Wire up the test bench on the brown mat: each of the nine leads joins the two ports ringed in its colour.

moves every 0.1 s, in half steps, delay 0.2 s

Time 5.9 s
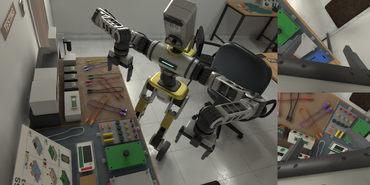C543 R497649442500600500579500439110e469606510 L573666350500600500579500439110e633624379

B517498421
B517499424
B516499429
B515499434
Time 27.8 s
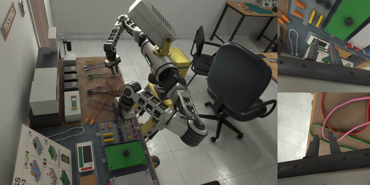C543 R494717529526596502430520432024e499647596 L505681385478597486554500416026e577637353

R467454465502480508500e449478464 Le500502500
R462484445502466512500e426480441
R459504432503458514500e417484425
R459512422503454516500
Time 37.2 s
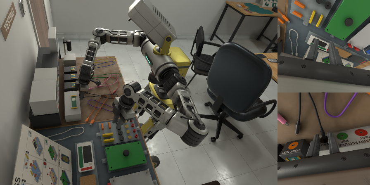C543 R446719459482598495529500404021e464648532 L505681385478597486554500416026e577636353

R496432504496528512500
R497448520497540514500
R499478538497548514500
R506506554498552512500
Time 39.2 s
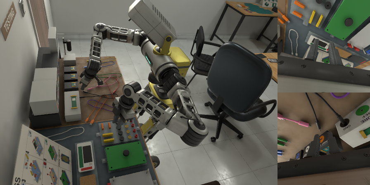C543 R447711473466594509473499404021e464644539 L505681385478597486554500416026e577636353

R512546512500504494500
R508542506500502496500
R502532502
R500518500
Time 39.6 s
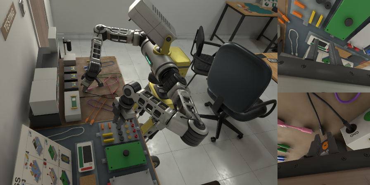C543 R449719475470595509469500405018e464648540 L505681385478597486554500416026e577636353

hold
hold
hold
R500498500500500500482
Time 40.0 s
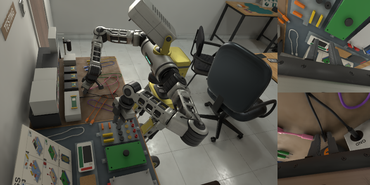C543 R449723476471595509469500405018e465650540 L505681385478597486554500416026e577636353

hold
R500500500
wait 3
R502484500
R502464500500498500500
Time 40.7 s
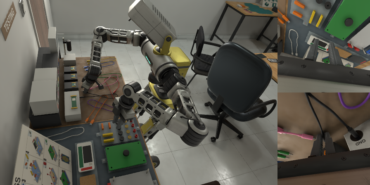C543 R449723476471595509469500405009e465650540 L505681385478597486554500416026e577636353

R502438498500490500500
R500424490500480500500
R494428460500474500500
R487442430502470500500
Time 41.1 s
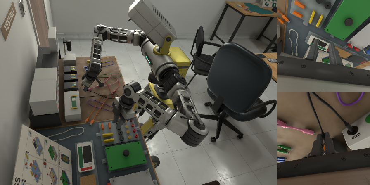C543 R450716475470595508472500404009e464646541 L505681385478597486554500416026e577636353

R482452409502468500500
R482454401500466500500
R482456397498466500500
R482456397498468500500
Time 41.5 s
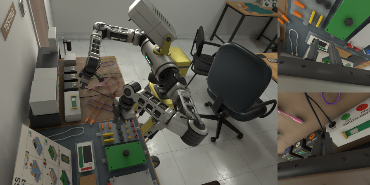C543 R447703463470595503493501400009e464640533 L505681385478597486554500416026e577636353

R480458399498468500500
R478464407500470502500
R467484427500478502500
R458502450498486500500
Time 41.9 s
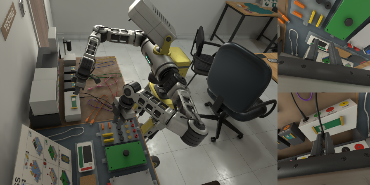C543 R444693441470595495517500401009e466637516 L505681385478597486554500416026e577636353

R457516472498494500500
R465518487
R480512495
hold
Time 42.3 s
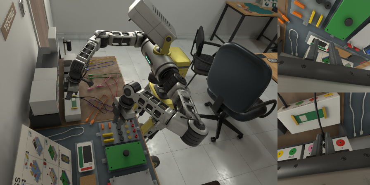C543 R435693429471595491528500404009e470639503 L505681385478597486554500416026e577636353

hold
hold
hold
hold
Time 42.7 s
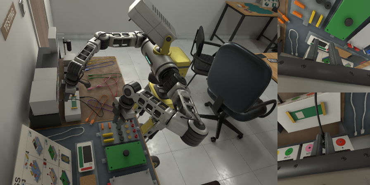C543 R433694428471595491528500404009e471639502 L505681385478597486554500416026e577636353

R496502500
R492502500
R490502498
R490500498
R490500496
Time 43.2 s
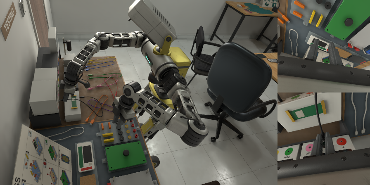C543 R432694428471595491528500404009e471640502 L505681385478597486554500416026e577636353

R484500497
R480500495500500502500
R476500493
R472500493
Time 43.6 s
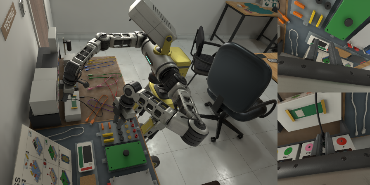C543 R432694428473596493528501404009e472640500 L506681385478597486554500416026e577636353

R466500491
R462500490
R498504498500500500500
hold
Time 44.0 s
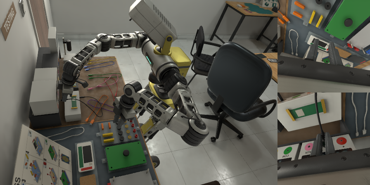C543 R431694428475597494528501404009e473640498 L506681385478596486554500416026e577636353

hold
hold
hold
hold
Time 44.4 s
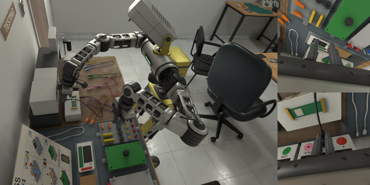C543 R431695428474596494528501404008e472640498 L505681385478597486554500416026e577636353

R500500500500500500510
R500500500500500500507
hold
hold
hold
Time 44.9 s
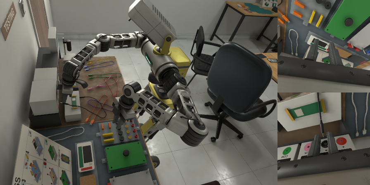C543 R431695428474596494528501404015e472640498 L505681385478597486554500416026e577636353

hold
hold
hold
R502500502
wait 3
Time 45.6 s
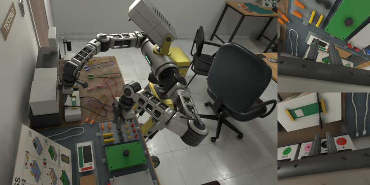C543 R431695428474596494528501404015e472640499 L505681385478597486554500416026e577636353

R498500500498500504500
R498500500496500508500
R496500500496500510500
R496498498496500510500
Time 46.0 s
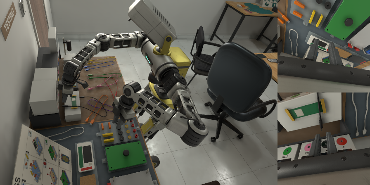C543 R431695428473596493528501404015e472640499 L505681385478597486554500416026e577636353

R496498498496498512500
R498500498496498512500
R498502500496500510500
R498500498496500508500
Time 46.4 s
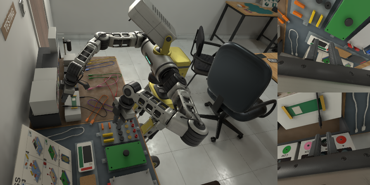C543 R430694428465593490529501404015e471640502 L505681385478597486554500416026e577636353

R498500500496500506500
R500500500
hold
hold
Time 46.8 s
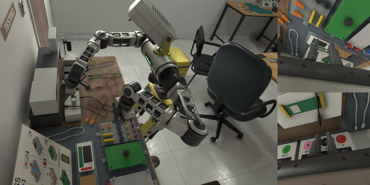C543 R430694428460591488529500404015e470639504 L505681385478597486554500416026e577636353

R500500500500500500485
hold
hold
hold
hold
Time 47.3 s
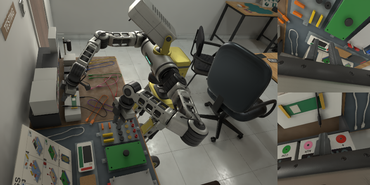C543 R430694428460591488529500404000e470639504 L505681385478597486554500416026e577636353

hold
R504508504502504498524
R508516508502510496500
R514522509502514494500
R518524511502514494500
R516524511502514496500
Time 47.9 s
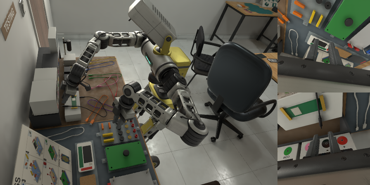C543 R431696428460591490525500403024e470640504 L505681385478597486554500416026e577636353

R512518510502512496500
R506510504
hold
hold
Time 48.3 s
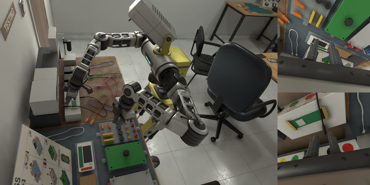C543 R434701431463593495516500401024e470642504 L505681385478597486554500416026e577636353

hold
R496508498500502500496
R490516496500504500500
R488526494
R490532494498502500500
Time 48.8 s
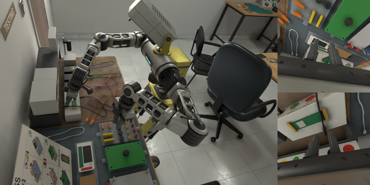C543 R434702430463593495514500401024e470643502 L505681385478597486554500416026e577636353

R494530496
R498524500
R500512500
R500506500
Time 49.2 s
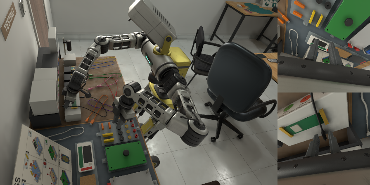C543 R432708430463593495513500401021e471646501 L505681385478597486554500416026e577636353

hold
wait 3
R500506500500500498480
hold
hold
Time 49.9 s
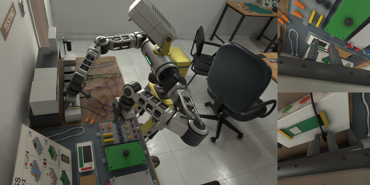C543 R432709430463593495513500401020e471647501 L505681385478597486554500416026e577636353

hold
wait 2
R512500502500496500500
R522490503500492500500
R524468503500488500500
